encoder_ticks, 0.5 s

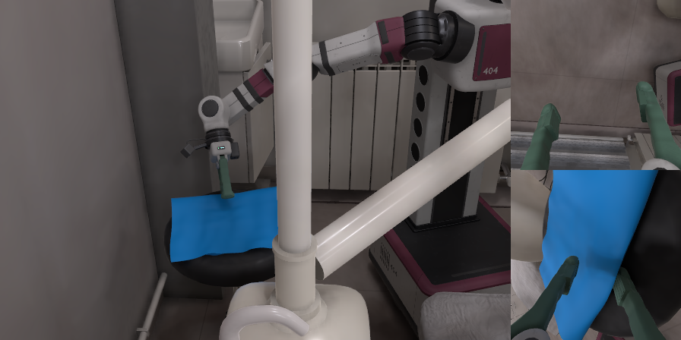R joints -43 66 31 -11 65 -22, 100 -699 594, 67 -3 -74, -74 4 -67, 46. L joints 31 66 74 62 -112 -7, 411 569 704, 0 0 -100, 0 -100 0, 100. Torso joints 474. Camera 1366 -892 1446, -83 18 -52, 23 97 -4
1555,2798,2406,1925,2785,1798,46,2395,2802,2886,2750,772,1973,100,474

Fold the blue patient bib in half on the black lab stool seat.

1517,2827,2458,1913,2745,1835,60,2396,2801,2884,2748,772,1971,100,474
